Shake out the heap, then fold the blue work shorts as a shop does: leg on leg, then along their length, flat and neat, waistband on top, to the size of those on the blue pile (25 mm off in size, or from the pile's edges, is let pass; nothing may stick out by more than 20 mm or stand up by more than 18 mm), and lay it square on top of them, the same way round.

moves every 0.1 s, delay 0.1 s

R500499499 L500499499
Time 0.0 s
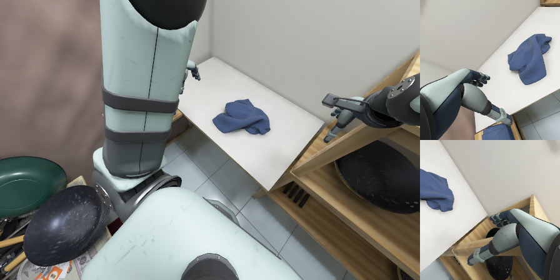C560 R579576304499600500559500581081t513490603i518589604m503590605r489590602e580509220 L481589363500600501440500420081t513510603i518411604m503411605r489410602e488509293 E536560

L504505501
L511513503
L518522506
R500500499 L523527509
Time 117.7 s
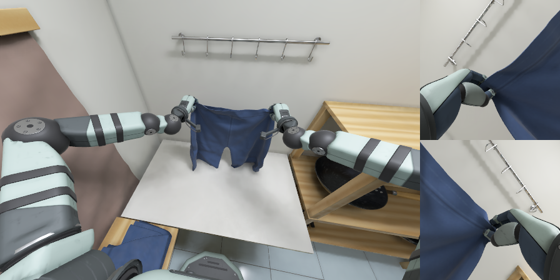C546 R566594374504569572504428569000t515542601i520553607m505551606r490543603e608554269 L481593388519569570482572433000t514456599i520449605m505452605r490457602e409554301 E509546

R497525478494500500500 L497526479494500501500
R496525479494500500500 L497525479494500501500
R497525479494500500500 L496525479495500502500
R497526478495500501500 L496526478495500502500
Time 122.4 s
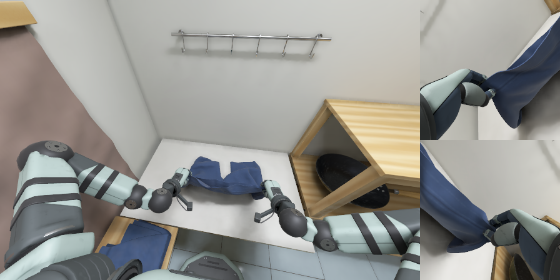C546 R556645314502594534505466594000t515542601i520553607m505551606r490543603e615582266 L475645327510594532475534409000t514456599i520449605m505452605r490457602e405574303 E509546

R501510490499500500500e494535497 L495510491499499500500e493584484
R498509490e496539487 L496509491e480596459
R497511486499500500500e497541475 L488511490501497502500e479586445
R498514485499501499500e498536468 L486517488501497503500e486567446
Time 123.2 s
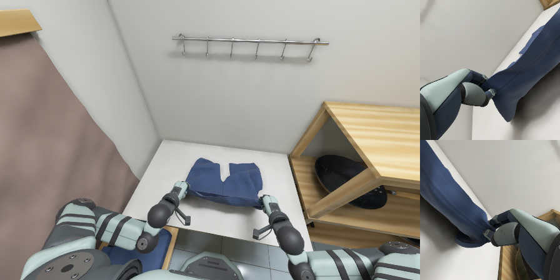C546 R556660304502595530506470595000t515542601i520553607m505551606r490543603e613613249 L471660318507596529475530408000t514456599i520449605m505452605r490457602e399620279 E509546

R497520481498500500500e497514482 L499520481498500500500e499515480
R497520481497500500500e498512483 L498520481498500501500e499513480
R497521480e498511482 L498520481497500501500e498511480
R498520481498500501500e498510482 L498520482e498510480
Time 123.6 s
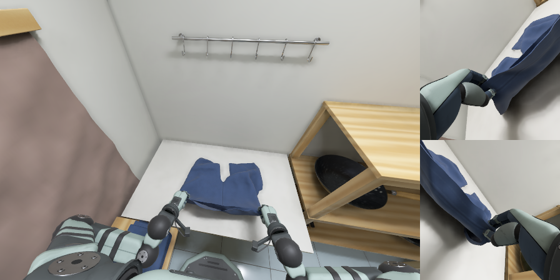C546 R555669296503596526506474596000t515542601i520553607m505551606r490543603e612619241 L471669310506596526475526407000t514456599i520449605m505452605r490457602e398625270 E509546

R497519482e498509483 L498519483e498508480
R498518484499500500500e497509483 L498519484499500500500e498507480
R497518485e496508483 L498518485e498505481
R497518486e496508483 L498518486e499505481
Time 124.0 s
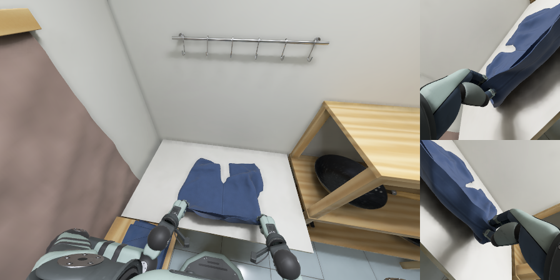C546 R555677290502597525506475597000t515542601i520553607m505551606r490543603e610623234 L470677303506597524475524406000t514456599i520449605m505452605r490457602e397628262 E509546

R498518486e496508483 L498518487e500505485
R498518486e496507483 L498518486e501504490
R498518485e495507483 L498518486e502503492
R497517486e495506484 L498517486
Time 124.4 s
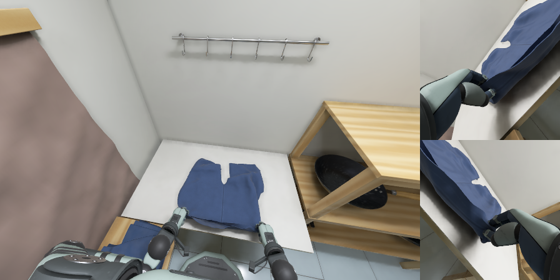C546 R554685284502597525506475597000t515542601i520553607m505551606r490543603e608626227 L469685298506597523475524406000t514456599i520449605m505452605r490457602e398630257 E509546

R498511490e496504489 L498512490
R499504495e499501495
L500501499
hold
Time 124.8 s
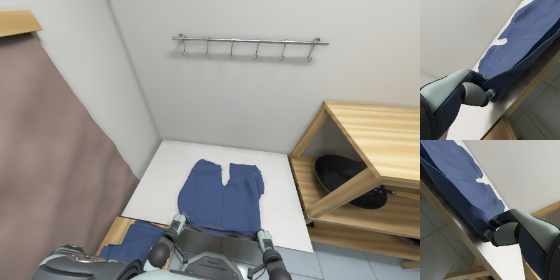C546 R553689281502597525506475597000t515542601i520553607m505551606r490543603e607627225 L469689295506597524475524406000t514456599i520449605m505452605r490457602e398630256 E509546

hold
hold
hold
E491512
R500500499 E476532
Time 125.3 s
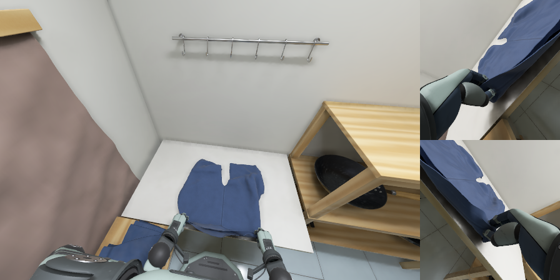C546 R553689282502597525506475597000t515542601i520553607m505551606r490543603e607627225 L468689295506597523475524406000t514456599i520449605m505452605r490457602e398630256 E508546

E464548
E465546
hold
hold
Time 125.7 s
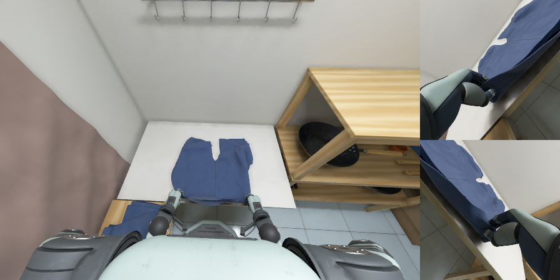C557 R546686290499597525493475597000t515542601i520553607m505551606r490543603e607624242 L460686292503597524488524404000t514456599i520449605m505452605r490457602e395627244 E501556

hold
hold
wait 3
E507500
E525500
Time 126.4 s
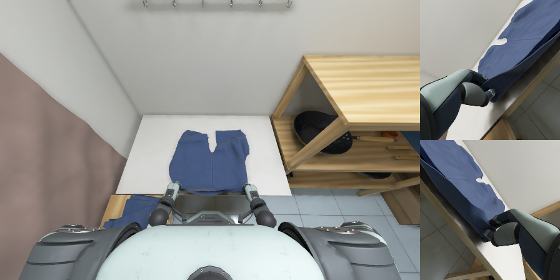C558 R545685291498597525492475597000t515542601i520553607m505551606r490543603e607623243 L459685292502597524489524404000t514456599i520449605m505452605r490457602e395627243 E500557

E554500
E586500
E617500
E640500
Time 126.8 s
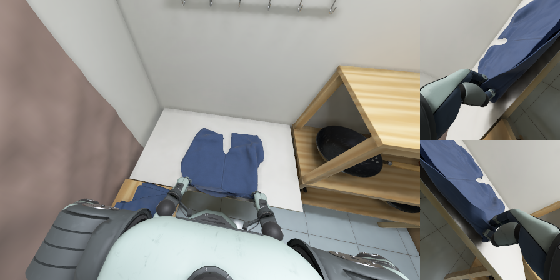C558 R560685275506597524520475595000t515542601i520553607m505551606r490543603e605623211 L478685301509597522461524411000t514456599i520449605m505452605r490457602e403627273 E517557

E656500
E662500
E659500
E646500
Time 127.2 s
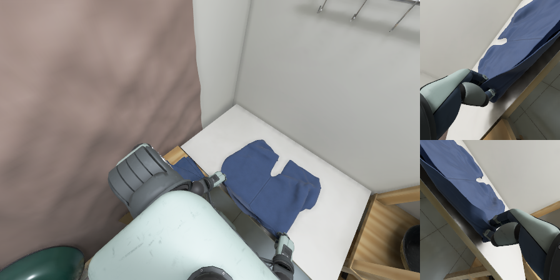C558 R573685229519597516574475563000t515542601i520553607m505551606r490543603e570623151 L525685300521597512415524453000t514456599i520449605m505452605r490457602e448627324 E555557

E624500
E594500
E559500
hold
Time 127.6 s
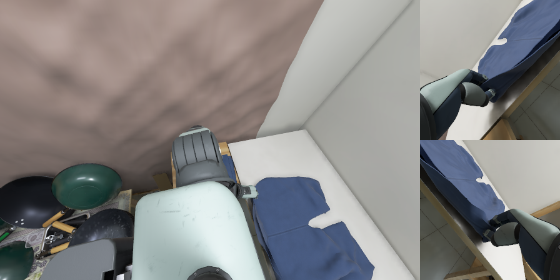C558 R564685197524597505594475524000t515542601i520553607m505551606r490543603e527623128 L552685282524597501403524495000t514456599i520449605m505452605r490457602e493627337 E581557

hold
hold
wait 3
E499500
E489500
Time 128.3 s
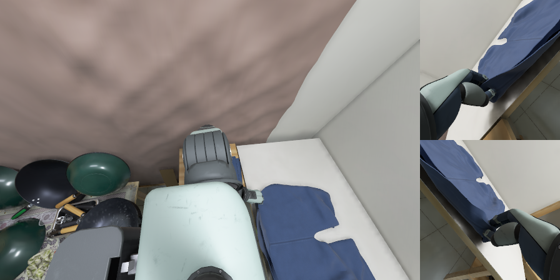C558 R563685194524597504595475520000t515542601i520553607m505551606r490543603e523623127 L554685279524597500403524499000t514456599i520449605m505452605r490457602e497627337 E583557

E467500
E436500
E404500
E376500
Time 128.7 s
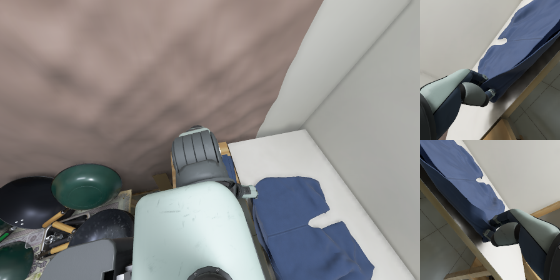C558 R569685208523597509589475539000t515542601i520553607m505551606r490543603e544623134 L543685290524597505405524479000t514456599i520449605m505452605r490457602e476627335 E571557

E354500
E341500
E338500
E344500
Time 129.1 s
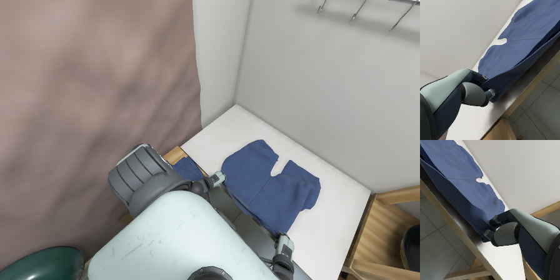C558 R570685254513597521548475584000t515542601i520553607m505551606r490543603e593623179 L501685304516597518436524427000t514456599i520449605m505452605r490457602e420627301 E535557

E360500
E385500
E417500
E451500
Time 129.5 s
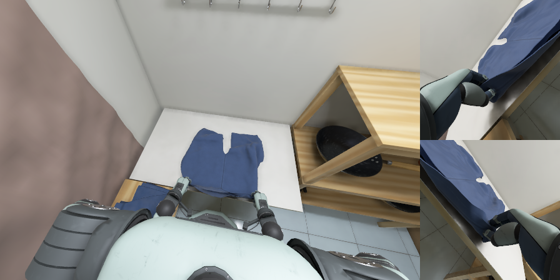C558 R552685285501597525503475597000t515542601i520553607m505551606r490543603e607623230 L467685297505597524478524406000t514456599i520449605m505452605r490457602e397627256 E507557

hold
hold
hold
hold
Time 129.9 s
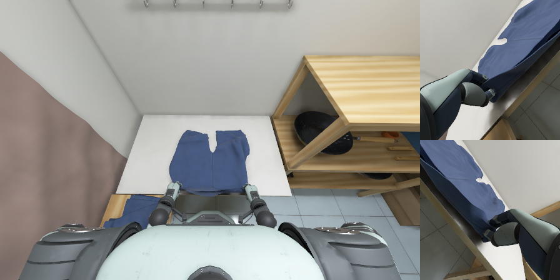C558 R545685291498597525491475597000t515542601i520553607m505551606r490543603e607623243 L459685292502597524489524404000t514456599i520449605m505452605r490457602e395627243 E500557

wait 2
B499499500
B494492500
B485479500
B475466500
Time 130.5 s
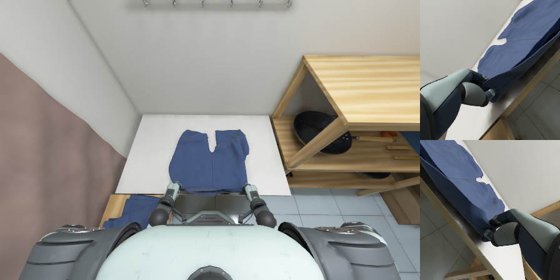C558 R546685290499597524491476597000t515542601i520553607m505551606r490543603e609623241 L460686291503597524489524403000t514456599i520449605m505452605r490457602e398627241 E500557

B469458500
B467456500
B470460500
B477469500
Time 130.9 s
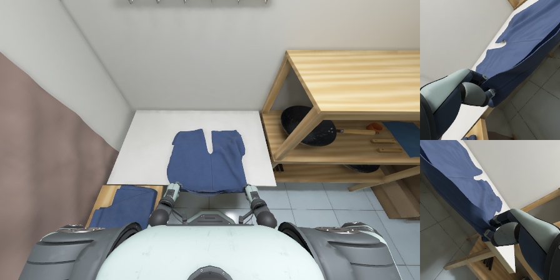C557 R544685292498597525491475596000t515542601i520553607m505551606r490543603e605623244 L458685292502597524489524404000t514456599i520449605m505452605r490457602e393627244 E500557

B488483500
hold
hold
hold
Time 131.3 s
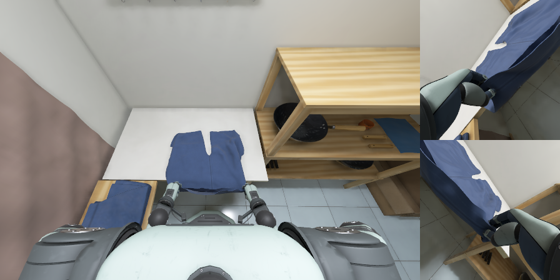C558 R544685291498597525491475596000t515542601i520553607m505551606r490543603e606624243 L459685292502597524489524404000t514456599i520449605m505452605r490457602e394627243 E500557

hold
hold
hold
hold
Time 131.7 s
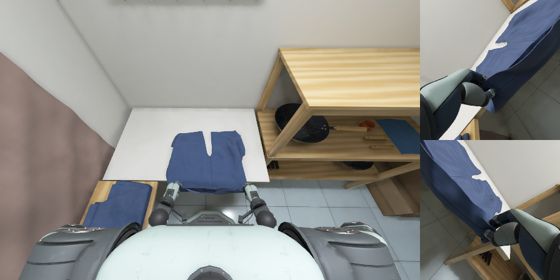C558 R545685291498597525491475597000t515542601i520553607m505551606r490543603e607623243 L459685292502597524489524404000t514456599i520449605m505452605r490457602e395627243 E500557

hold
hold
hold
hold
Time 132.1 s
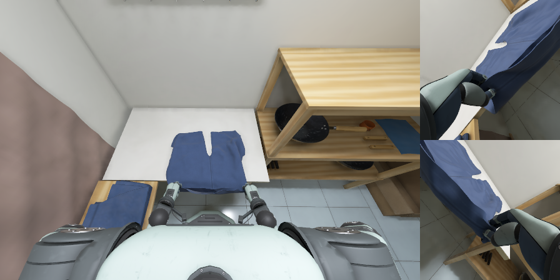C558 R545685291498597525491475597000t515542601i520553607m505551606r490543603e607623243 L459685292502597524489524404000t514456599i520449605m505452605r490457602e395627243 E500557

hold
R499490511 L500490511
R498480523499500500500 L500480522
R498475529498500500500 L499474529499500500500
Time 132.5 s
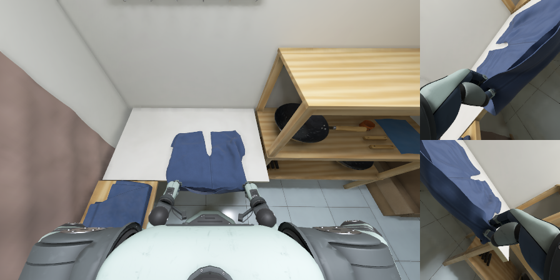C557 R544681296498597524491476597000t515542601i520553607m505551606r490543603e607622246 L459682297502597524489524404000t514456599i520449605m505452605r490457602e394626246 E500557

R498475529 L499475529
R498475529499500500500 L499475528498500500500
R499475528499500500500 L499474527e491485517
R499475528499500500500 L499474528499501500500e489481517
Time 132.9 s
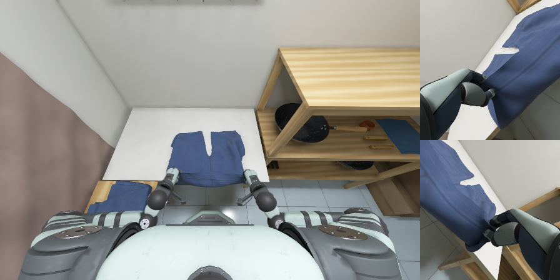C558 R544671308498598522491478597000t515542601i520553607m505551606r490543603e610617253 L459671308502598522489522403000t514456599i520449605m505452605r490457602e392621253 E500557

R498475528499500500500 L500475527499501500500
R499479524499500500500 L499479523
R499483518499500500500 L499483517499500500500e488473515
R499485514 L501485513
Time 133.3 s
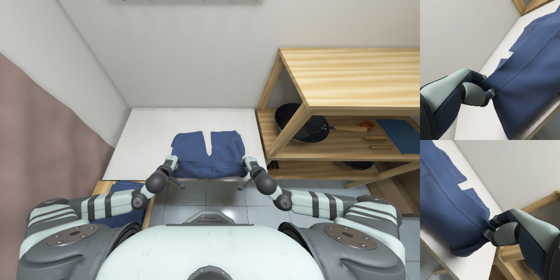C558 R544663317499598521491479597000t515542601i520553607m505551606r490543603e613610258 L459663318502598521489521403000t514456599i520449605m505452605r490457602e388614258 E500557

R499484512e507479511 L500484511
R499482508499499501500 L500483507499501500500
R499480505 L499481504499502500500
R500480504500498500500e498485517 L499481503
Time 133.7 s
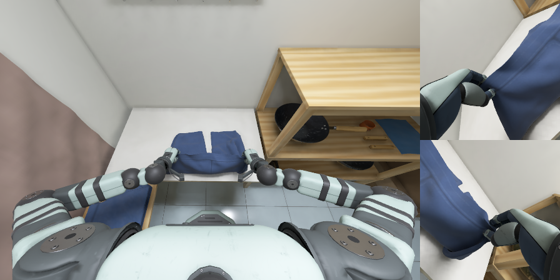C558 R543655322498598520490480597000t515542601i520553607m505551606r490543603e616600264 L459655324502598520488520403000t514456599i520449605m505452605r490457602e385605264 E500557

R500479504e494483526 L499480503499502500500e507490526
R500477505499498500500e491483529 L498478504e509483532
R500474507499498500500e489484528 L497475506499502501500e509476533
R501470508e489480527 L497471507499502501500e507470531
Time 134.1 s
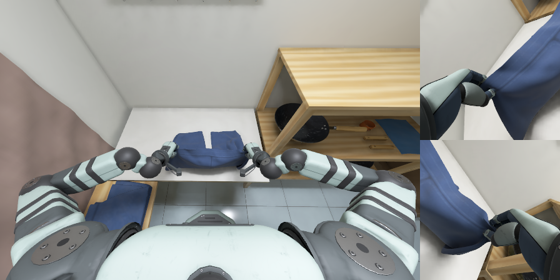C558 R542645325497598520487479597000t515542601i520553607m505551606r490543603e613594274 L459645326503598520486521403000t514456599i520449605m505452605r490457602e388599275 E500557

R501467508500498499500e491473524 L497468508499502501500e505465526
R501465509e494466520 L497466508e503462520
R500466508499498500500e497463513 L498466507500502500500e501462512
R499465509499498500500e498463508 L499465508500503500500e500463506
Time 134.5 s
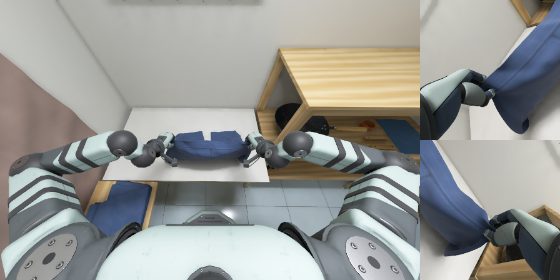C558 R543631329497598520485480597000t515542601i520553607m505551606r490543603e611580282 L458632330504598520483520404000t514456599i520449605m505452605r490457602e389584283 E500557

R499465509500498500500e499465504 L499465509e499465504
R499464509500498500500e499466500 L499464509500502501500e501465502
R500465505500498500500e499466497 L499466505499503501500e498466498
R500465499499497499500e500465494 L500466498499503500500e498466494
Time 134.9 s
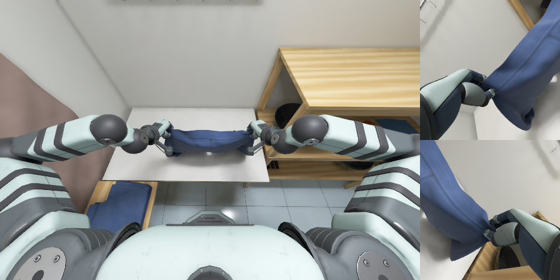C558 R542617332496598519482480596000t515542601i520553607m505551606r490543603e610566282 L457617333504598519479519404000t514456599i520449605m505452605r490457602e389569283 E500557

R499466494499497499500e500465491 L499466493499502500500e498466492
R499465491499497500500e500467489 L499466490499503501500e499468489
R499465491498498500500e500468486 L499466491498503501500e499468489
R500466492498498500500e500470484 L500466491498503501500e499469487
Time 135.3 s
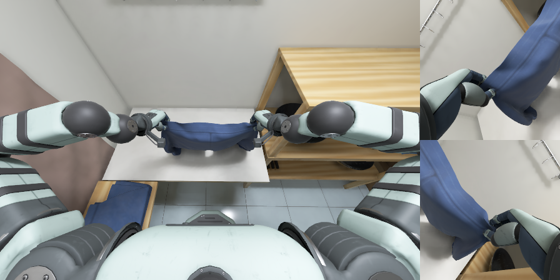C558 R542604330496598517478483596000t515542601i520553607m505551606r490543603e610552277 L457604331504598517475517405000t514456599i520449605m505452605r490457602e388555279 E500557

R500466493498497500500e499472483 L500466492498503500500e501471484
R500465492499497500500e499473481 L500466492498503500500e500473483
R500465492499497499500e498477483 L499466492498502501500e501474483
R499466492498497499500e498481486 L499466491499502501500e503475483
